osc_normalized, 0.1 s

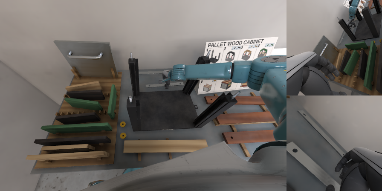R 579 -287 10, 0 0 -100, 98 -18 0, 21, tips 16 22 106, 17 72 108, 6 43 74. L 402 437 341, 1 0 -100, -64 77 0, 37, tips 15 -21 124, 24 -73 126, 6 -73 125. Base. Head -16 56. Camera 165 -20 554, 54 -15 -82, -27 -96 0

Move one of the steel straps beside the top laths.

[0.006, -0.002, -0.025, 0.000, 0.000, 0.000, 0.55, 0.000, 0.000, 0.000, 0.000, 0.000, 0.000, 0.000, 0.000, 0.000, 0.000, 0.000, 0.000, 0.000, 0.000, 0.000, 0.22, 0.000, 0.000, 0.000, 0.000, 0.000, 0.000, 0.000, 0.000, 0.000, 0.000, 0.000, 0.000, 0.000, 0.000]
